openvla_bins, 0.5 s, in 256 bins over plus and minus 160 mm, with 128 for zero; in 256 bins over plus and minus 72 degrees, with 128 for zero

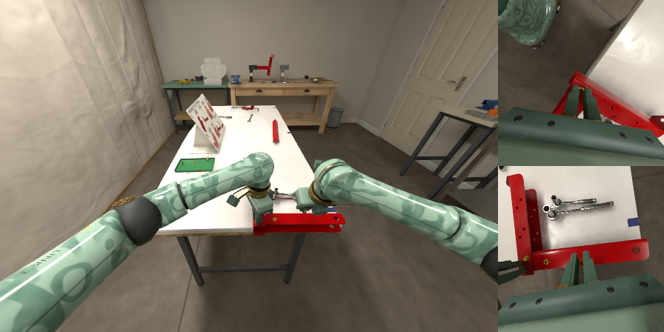R 182 134 540, -4 50 87, 99 -6 8, 10. L 27 173 555, 1 82 58, -37 -53 76, 10. Base. Head 0 35. Camera 531, 0 -82 -57

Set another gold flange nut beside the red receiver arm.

128 128 128 128 128 128 0 127 130 129 128 128 128 1 128 128 128 128 128
